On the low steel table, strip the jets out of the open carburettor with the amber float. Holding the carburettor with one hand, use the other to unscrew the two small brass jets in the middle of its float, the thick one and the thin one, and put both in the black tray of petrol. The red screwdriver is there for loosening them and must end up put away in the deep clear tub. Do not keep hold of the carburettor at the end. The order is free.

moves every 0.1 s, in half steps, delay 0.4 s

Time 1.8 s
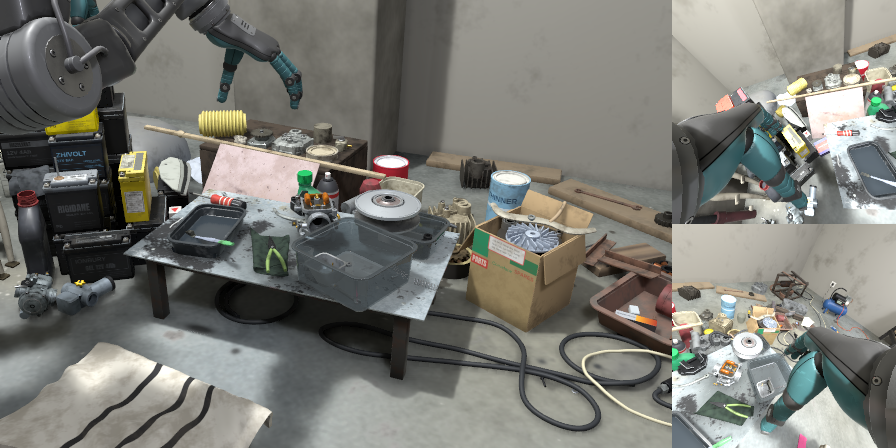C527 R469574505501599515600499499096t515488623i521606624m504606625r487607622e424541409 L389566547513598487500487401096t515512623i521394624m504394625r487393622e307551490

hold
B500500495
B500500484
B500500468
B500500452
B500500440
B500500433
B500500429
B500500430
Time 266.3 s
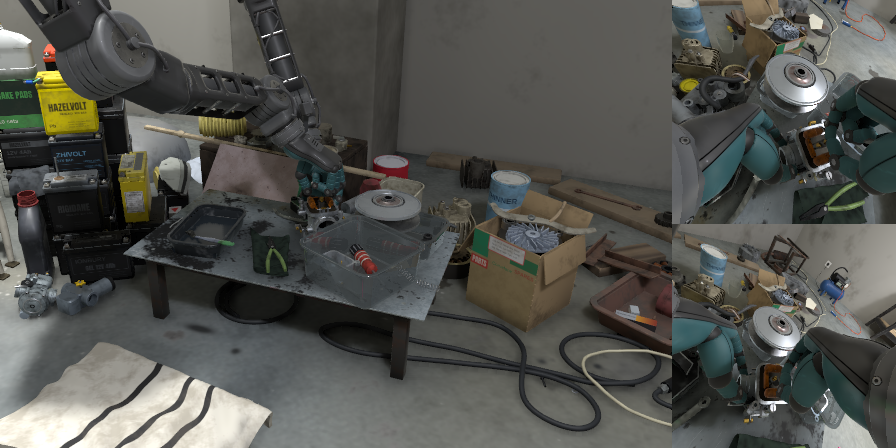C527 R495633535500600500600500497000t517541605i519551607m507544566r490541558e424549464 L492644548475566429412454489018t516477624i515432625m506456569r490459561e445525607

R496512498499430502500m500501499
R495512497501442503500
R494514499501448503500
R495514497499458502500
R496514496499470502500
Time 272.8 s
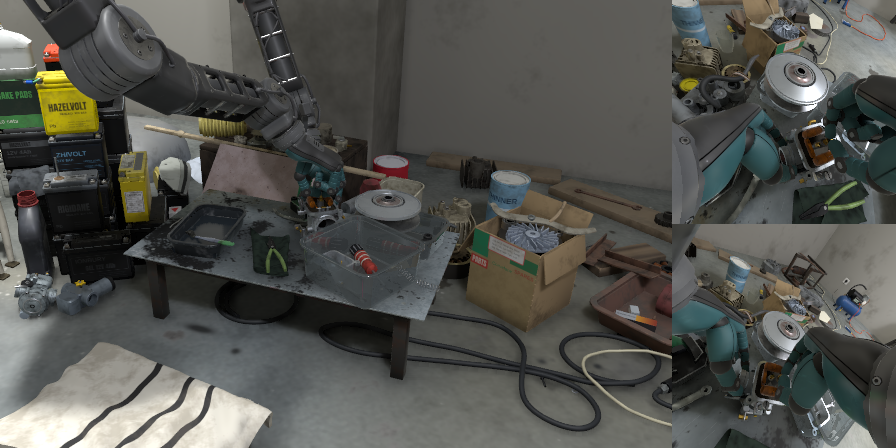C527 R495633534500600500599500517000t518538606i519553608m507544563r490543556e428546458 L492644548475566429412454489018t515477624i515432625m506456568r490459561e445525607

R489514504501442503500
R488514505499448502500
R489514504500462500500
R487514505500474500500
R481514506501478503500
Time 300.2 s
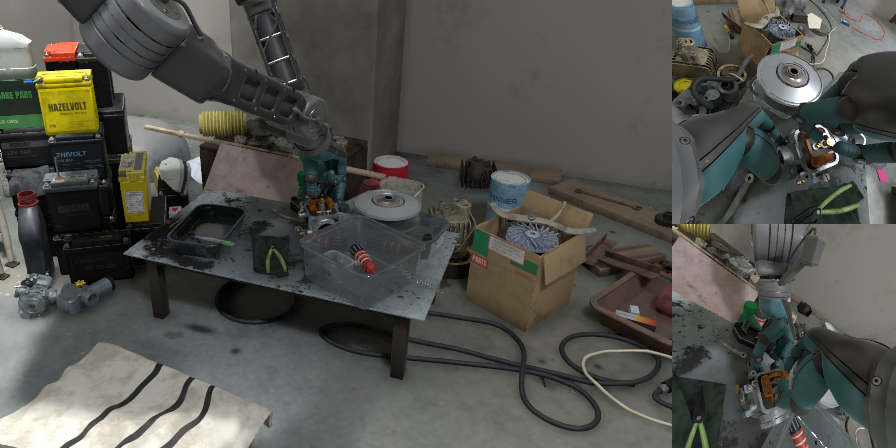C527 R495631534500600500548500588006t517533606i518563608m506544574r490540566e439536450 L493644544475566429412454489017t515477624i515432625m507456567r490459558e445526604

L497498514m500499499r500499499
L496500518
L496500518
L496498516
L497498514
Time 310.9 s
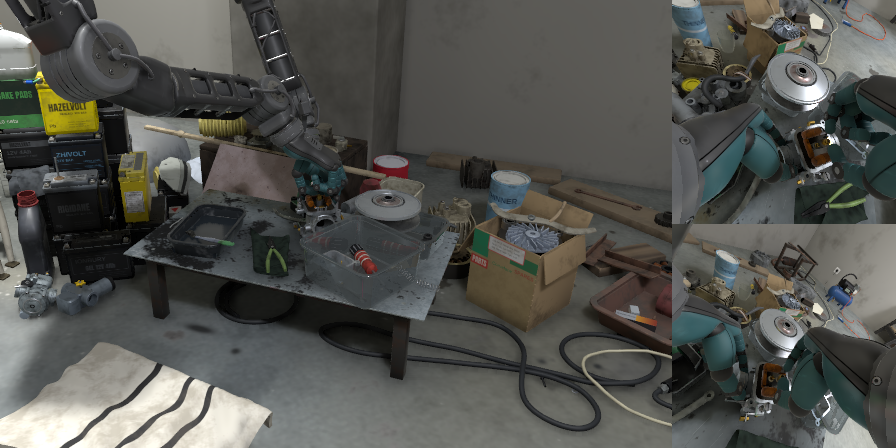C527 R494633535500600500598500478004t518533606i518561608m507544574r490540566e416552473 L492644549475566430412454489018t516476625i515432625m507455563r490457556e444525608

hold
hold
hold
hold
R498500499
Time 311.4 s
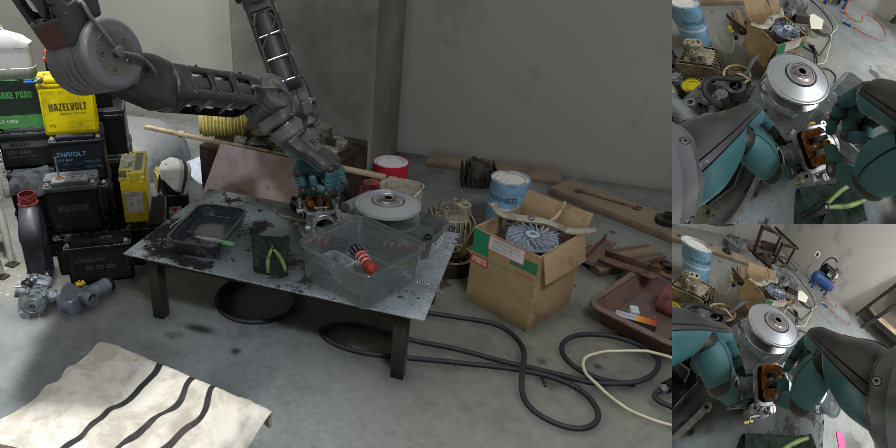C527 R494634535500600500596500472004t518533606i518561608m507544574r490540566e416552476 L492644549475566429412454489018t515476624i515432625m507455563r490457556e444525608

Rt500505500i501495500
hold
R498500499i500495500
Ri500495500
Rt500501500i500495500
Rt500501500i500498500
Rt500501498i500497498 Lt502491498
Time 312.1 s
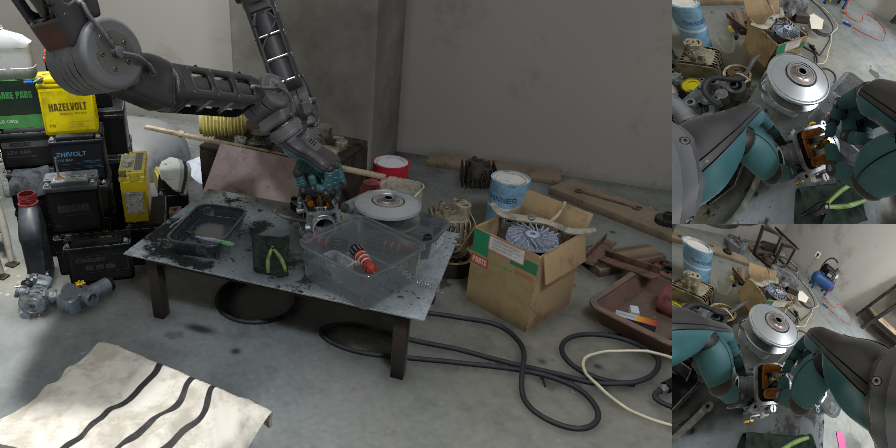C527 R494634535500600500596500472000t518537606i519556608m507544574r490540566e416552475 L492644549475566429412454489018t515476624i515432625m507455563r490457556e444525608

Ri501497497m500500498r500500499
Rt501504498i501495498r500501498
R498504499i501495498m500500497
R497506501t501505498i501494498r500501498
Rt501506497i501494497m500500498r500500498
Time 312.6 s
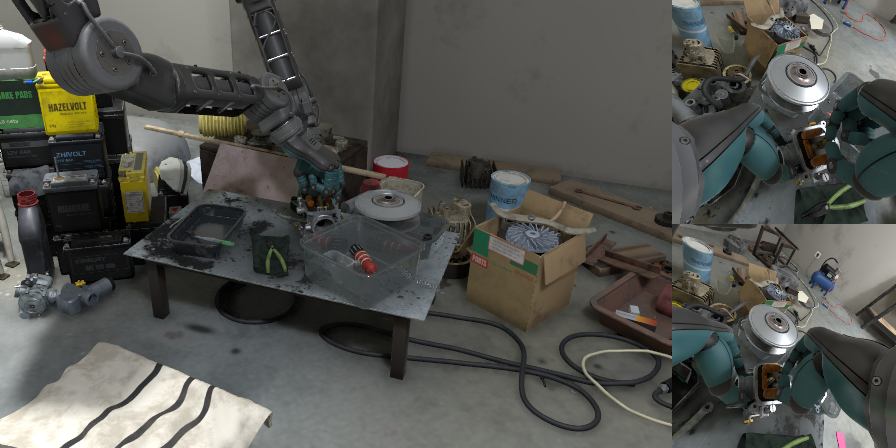C527 R494633535500600500596500472000t517538606i519553608m507544574r490540566e416552475 L492644549475566430412454489018t514477624i515432625m507455563r490457556e444525608

Ri501493497m500500498r500500498
Rt501507496i501493496r500500498
Rt501508496i502492496m500500498
hold
Rt501509495i501491495r500500499
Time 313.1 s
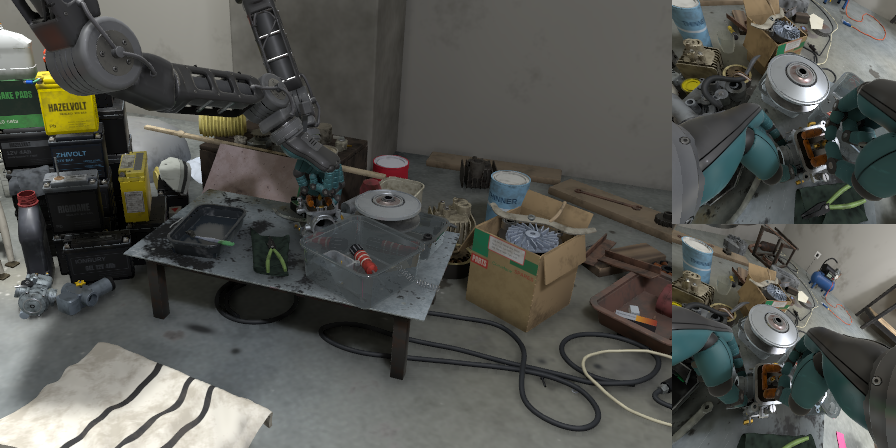C527 R494634535500600500596500472000t518537606i519553608m507544570r490541562e416552475 L492644549475566430412454489018t514477624i515432625m507455563r490457556e444525608

hold
Rt501510495i498490494m500500499r500500499
R494506499500494500500t502510495i498489493
R496506498500458500500
R498508495499418502500t504511494i500487492m500500499r500501499e518498418
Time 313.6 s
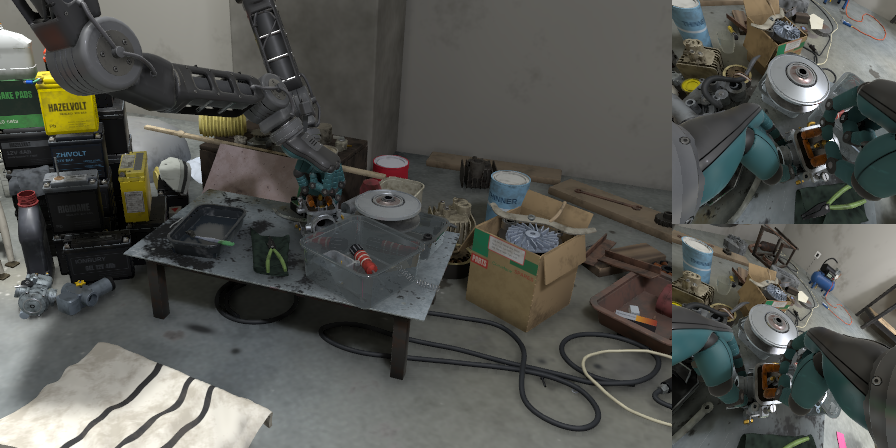C527 R494634536500600500596500472000t517538606i523553608m507544568r490541561e416552476 L492644549475566430412454489018t514477624i515432625m507455563r490457556e444525608

R499508493499398502500e538486405
R500508491500402500500t504513493i503486491m500500498r500501498e549474419
R500506491500438500500
R499506493500476500500t501514493i503486490
hold
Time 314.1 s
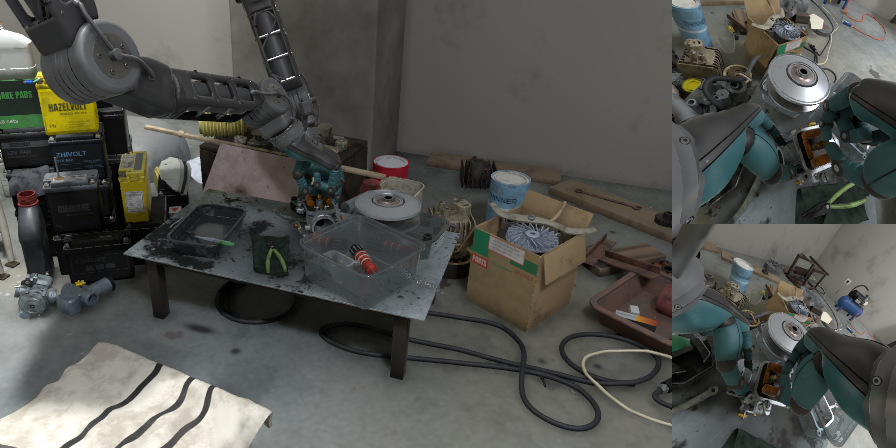C527 R494634536500600500598500520000t518537606i519553609m507544567r490542559e420551462 L492644549475566430412454489018t514477624i515432625m507455563r490457556e444525609

Rt501515492i503485489m500500499r500500499
R497508496500496500500t501516491i504484488
R499508497499468502500
R500508496499442502500t501517490i504483487m500501499
R501508494500438500500
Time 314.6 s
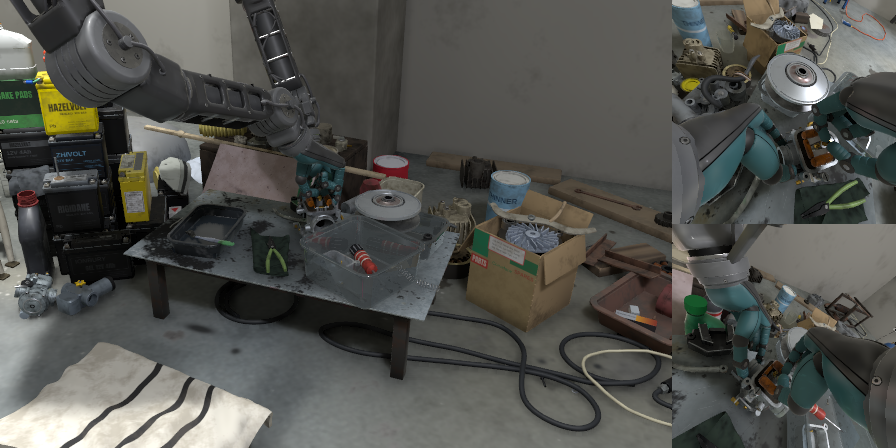C527 R494634536501600500589499546000t519538606i519553609m507544565r490542558e425548456 L492644549475566430412454489018t515477624i515432625m507455563r490457556e444525608

R500508496500448500500i504482486m500501499r500501499
R500508496497452501500
R501508494497454501500e547460512
R502508492499458502500
R499510493500460500500
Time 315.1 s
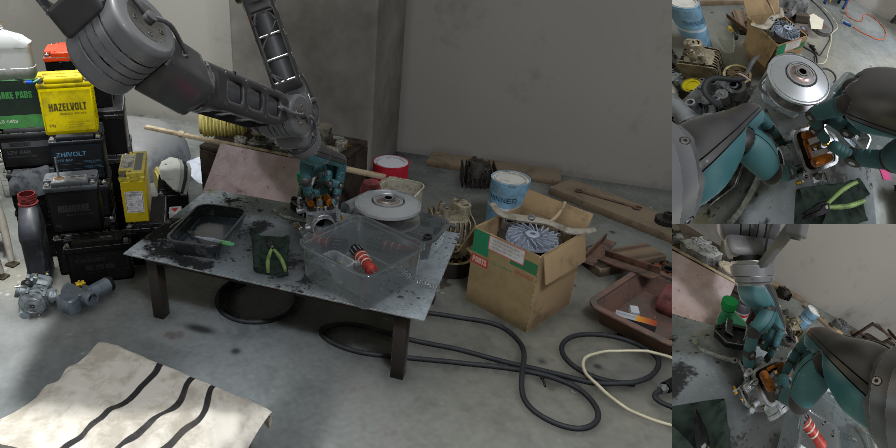C527 R495634536501600501563499578000t519537606i519553608m507545564r490543557e436539452 L492644549475566430412454489018t515477624i515432625m507455563r490457556e444525609

R501508494498462499500
R501508494498474499500
hold
hold
hold
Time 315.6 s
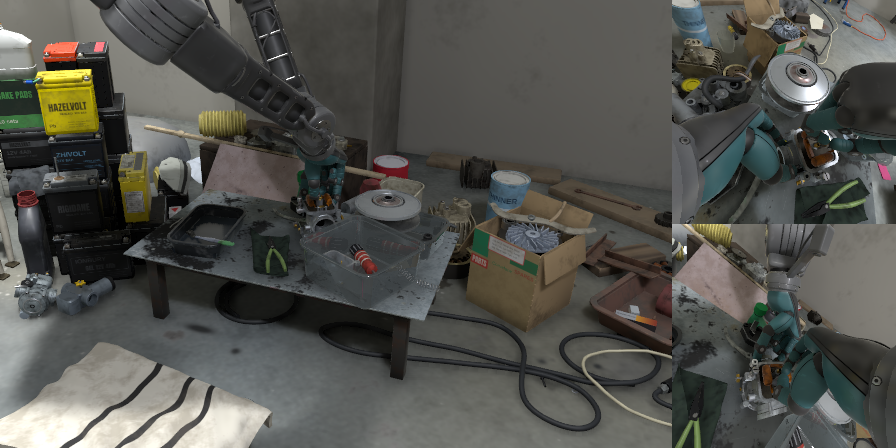C527 R495634537501600500530500596000t520537606i519553608m507545564r490543556e444533456 L492644549475566429412454489018t515477624i515432625m507455563r490457556e444525609

R502504492
R502500492
R504496491
R505494494
hold
hold
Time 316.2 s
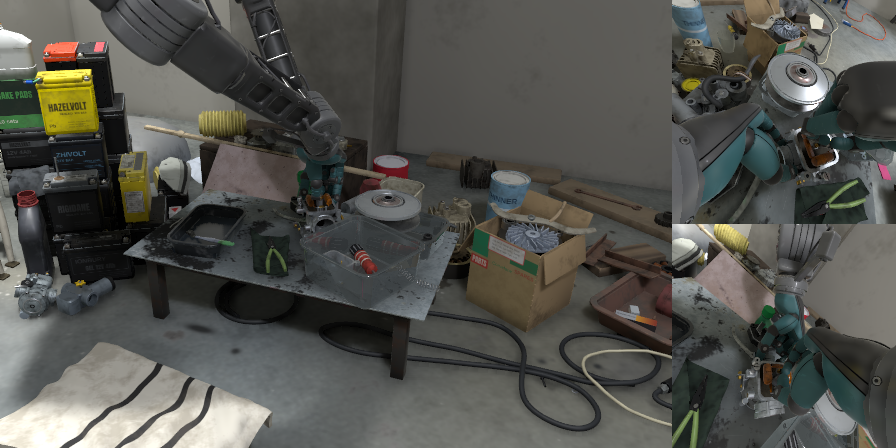C527 R495633536501600500525500597000t520537606i519553609m507545564r490543556e444533456 L492644549475566429412454489018t516477624i515432625m507455563r490457556e444525609

Rt500517489i504481485m500500499
hold
hold
R501500498 Lt498490498
R501502498t500514492i503485489
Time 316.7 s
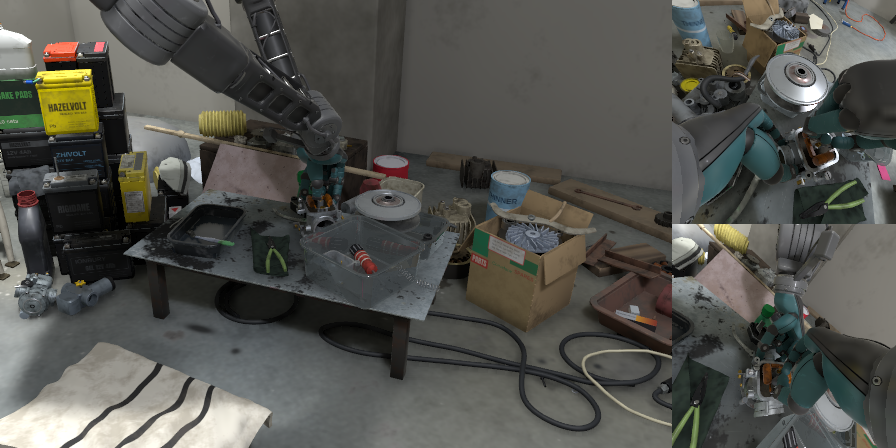C527 R495633536501600500525500597000t520538607i519553609m507545563r490543556e444533456 L492644548475566429412454489018t517477624i515432625m507455563r490457556e444525609

R501504498t500505498i501495497
Rt500499500i500501500
Rt500496500i500503500
Rt500494501i499505500
Rt499495500i499509499m500499505r500498504
Rt499498500i499508499m500498507r500499505
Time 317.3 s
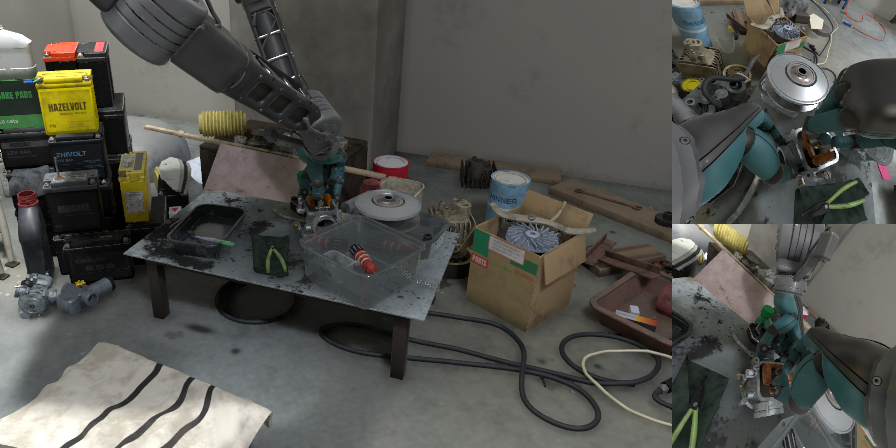C527 R495633536501600500525500597000t520538607i519553609m507545563r490543556e444533456 L492644549475566429412454489018t516477624i515432625m507455563r490457556e444525609

Ri499503499m499499508r500499505
Rt499501500m499500506r500499505
Ri500498500m499500504r500499504
Rm500500502r500499504
Rm500500502
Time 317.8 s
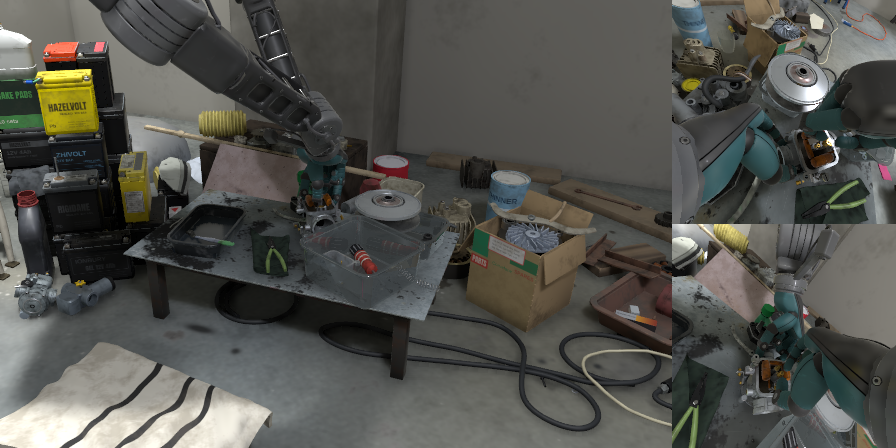C527 R495634536501600500525500597006t519533607i518563608m507543569r490542561e444533456 L492644549475566430412454489018t514477624i515432625m507455563r490457556e444525609

hold
R500500500500502500500
R499500497500516500500
R499500497499532502500
R499500497500540500500e495502482
R497500501502542501500
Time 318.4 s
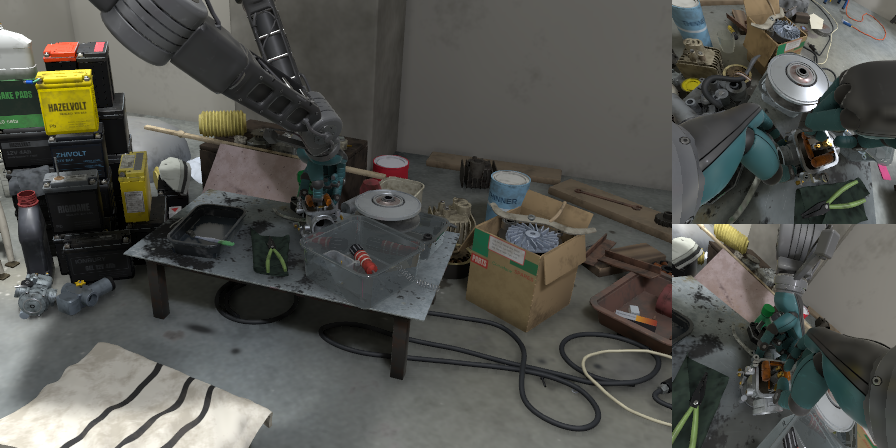C527 R495634536501600500525500597004t518533607i518561608m506543574r490541566e444533456 L492644549475566429412454489018t514477624i515432625m507455563r490457556e444525609

R497500501502544501500 Lt502490498
R498500499500546500500
R500500500501550498500
R500500500499560497500
R498500499498570499500e435548528
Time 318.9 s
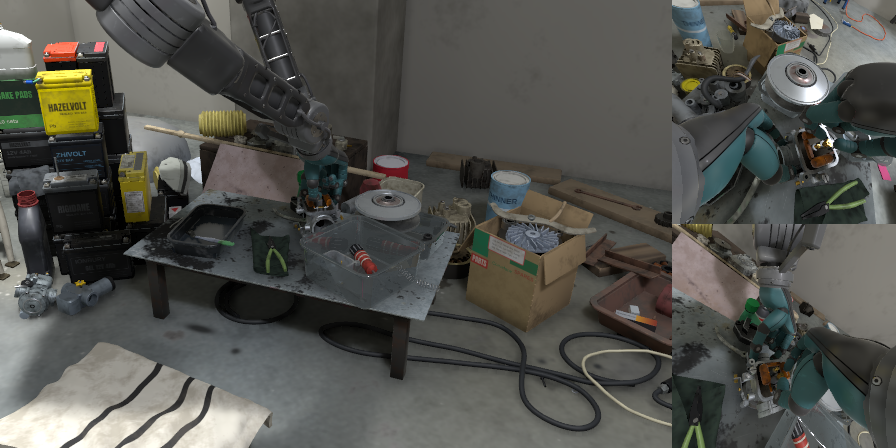C527 R495633536500600500553500585004t518533607i518561608m506543574r490541566e440536452 L492644549475566429412454489018t514477624i515432625m507455563r490457556e444525609

R496500498498574499500e446536536
R500500500499576497500
R500500500499576497500
R497500501501576498500e472516566
R496500503500574500500
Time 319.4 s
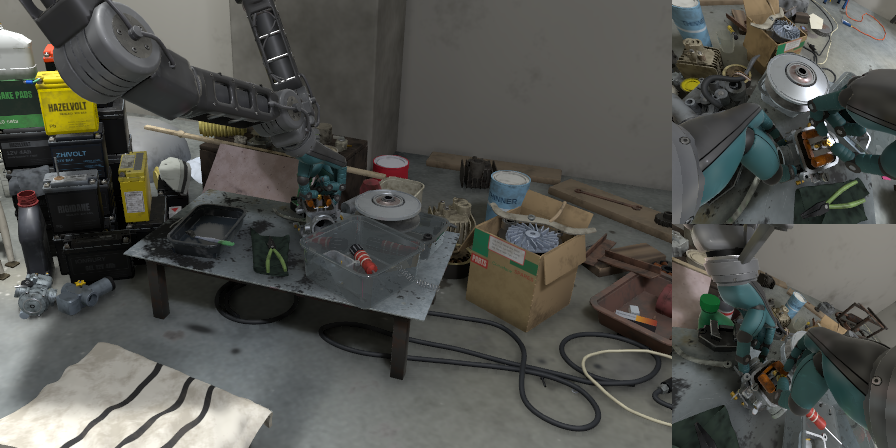C527 R494634535499600500589501545004t518533607i518561608m506543574r490541566e425548457 L492644549475566430412454489018t514477624i515432625m507455563r490457556e444525609

R497500501498568499500e498496568
R497500501498542499500
R500498500
hold
hold
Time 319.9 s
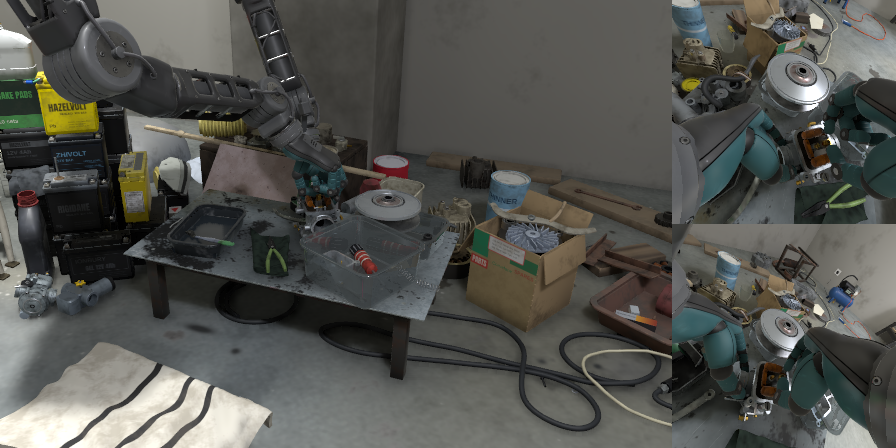C527 R494634535500600501598500478004t518533607i518561608m506543574r490541566e418552473 L492644549475566430412454489018t514477624i515432625m507455563r490457556e444525609

Rt500504499i501495500
hold
Ri501495500
Ri500495500
Ri500495500
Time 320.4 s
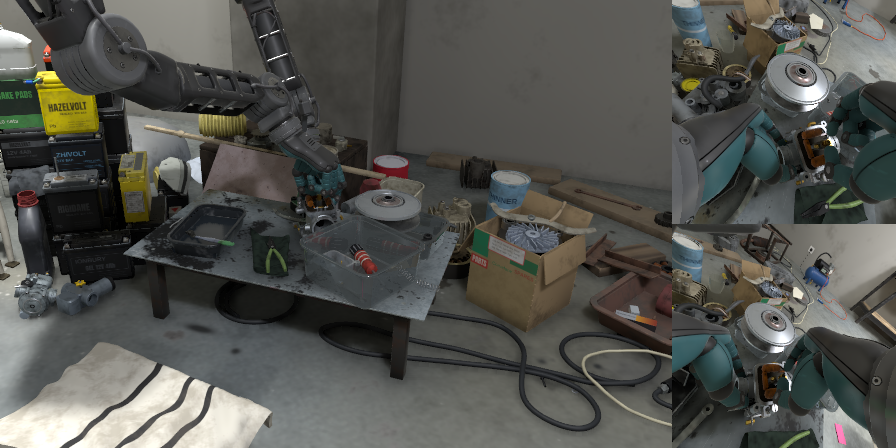C527 R493633535500600500594500467004t518533607i518561608m506543574r490541566e418551475 L492644549475566429412454489018t514477624i515432625m507455563r490457556e444525609

Rt499501501i500495500
Rt500502500i500500499
Rt500499500i500499499
Rt501503498i501495497m500500499r500500499 Lt503490499
Rm500500498r500500498
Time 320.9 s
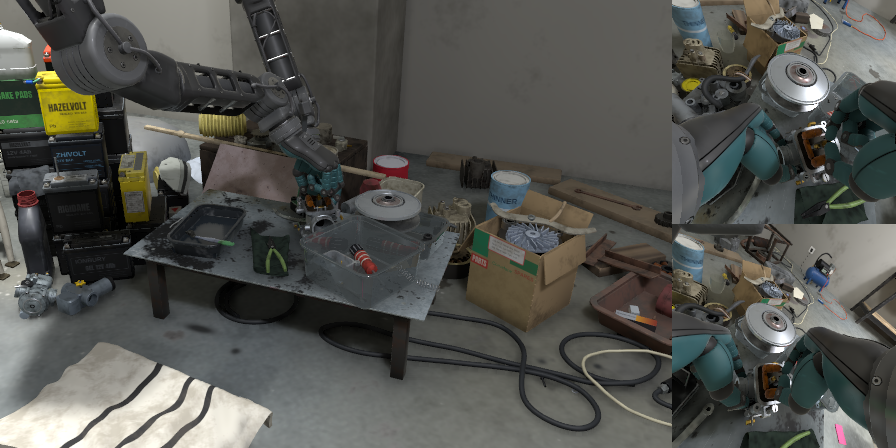C527 R493633535500600500594500467000t518538606i519554609m506543574r490541566e418551475 L492644549475566430412454489018t514477624i515432625m507455563r490457556e444525609

Rm500500497r500500497
R498504499t500504497i501495497
R496508500t500505497i501494497m500500498r500500498
Rm500500498
Rt500506497i501493497r500501498
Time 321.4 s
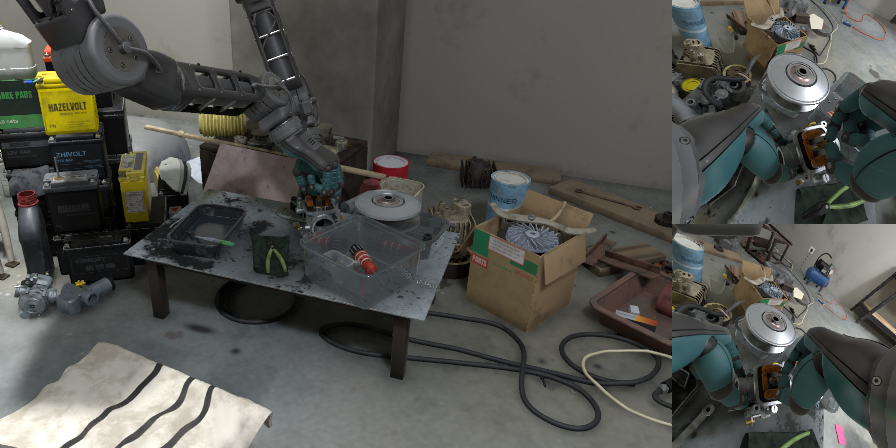C527 R494633535500600500594500467000t518537606i519553608m506543573r490541565e418551475 L492644549475566430412454489018t514477625i515432625m507455563r490457556e444525609

hold
Rt501508496i502492496m500500499
hold
Rt501509496i502491495m500500498r500500499
Rt501509495i500490494
hold
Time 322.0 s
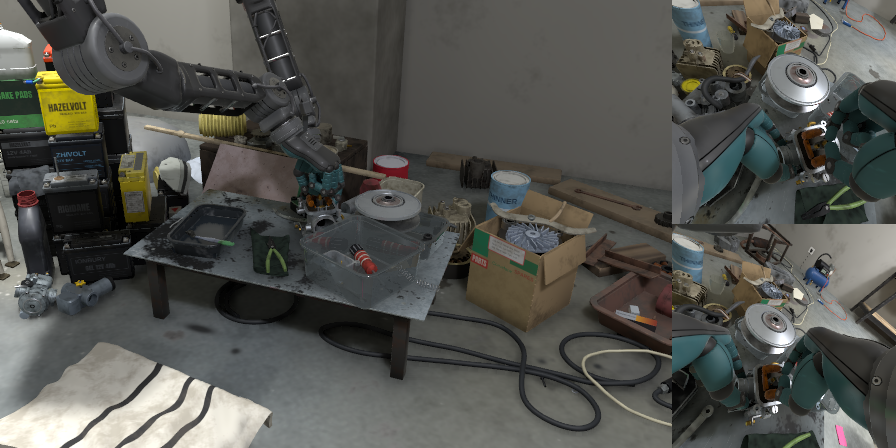C527 R494633535501600500594499467000t518537606i519553608m506544569r490541561e418551475 L492644549475566430412454489018t514477625i515432625m507455563r490457556e444525609

Rt503509495i498489493m500500499r500500499
hold
R496506496499494502500t503512494i503488492m500501499r500500499
R497506496499468502500
R498506495500442500500t503513493i503486491m500500499r500501499
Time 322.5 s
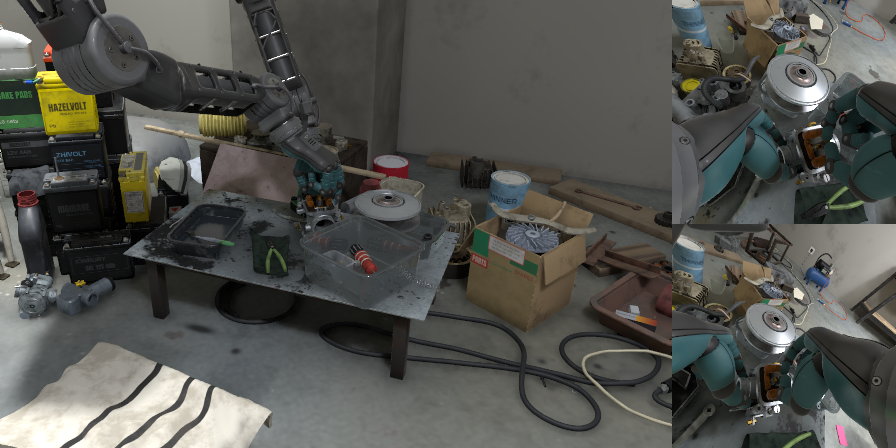C527 R494634536501600500594499467000t516537606i519554608m506544567r490541560e418551476 L492644549475566429412454489018t515477625i515433625m507455563r490457556e444525609

R497506492500430500500e518496427
R497506492498426499500t502514492i503485490m500500499r500501499
R502506492497426501500
R501506494499434502500t501515492i503484489m500501499r500500499
R498506495502460501500
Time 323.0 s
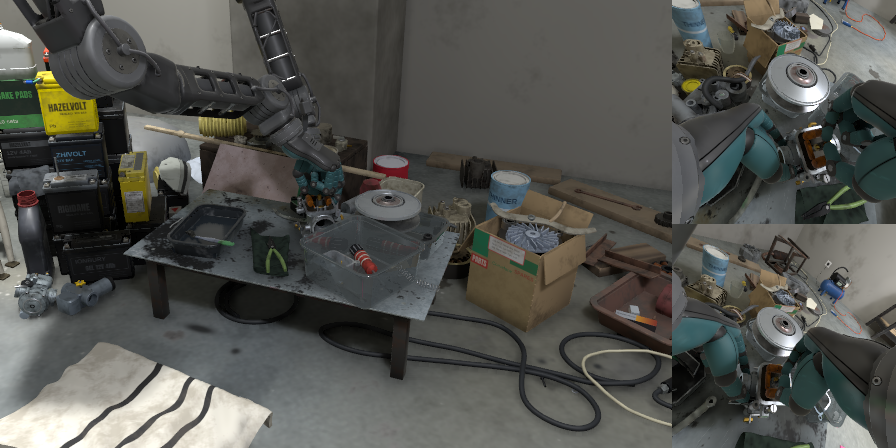C527 R494634537500600500600500494000t518537606i519554608m506544566r490542559e420551466 L492644549475566430412454489018t515477625i515433625m507455563r490457556e444525609

R496506494502484501500t500516491i504483488m500500499r500500499
R496506494
Rt499517489i504482486m500500498r500500499
Rt500515490i504484488
Rt500515491i504485489
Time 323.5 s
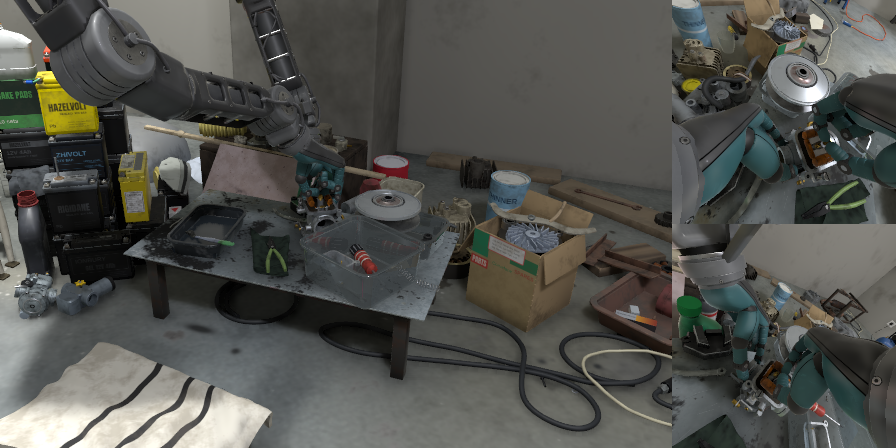C527 R494634536501600500590499544000t521538606i519554609m506545565r490543558e426547456 L492644549475566430412454489018t515477625i515433625m507455563r490457556e444525609

R504498493t499509494i502491493m500500502r500499502
R505496494t498499499i500502498m500498505r500498506
Rt497492502i499510500m500499511r500498508
Ri499510501r500498507 Lt499490497
Rr500500504
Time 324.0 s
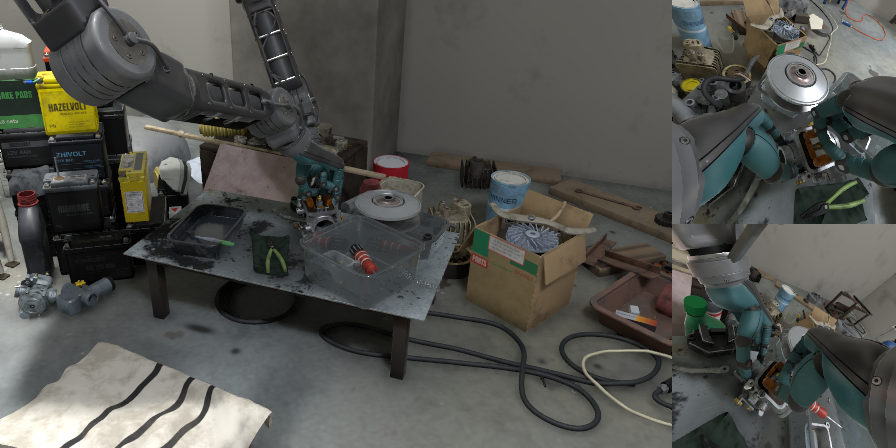C527 R494634536500600501589500545000t521541605i519551607m506545563r490542557e426547456 L492644549475566429412454489018t517477625i515433625m507455563r490457556e444525609

Ri499503501
hold
hold
R499500497498530499500
R496500498500558500500e467522539
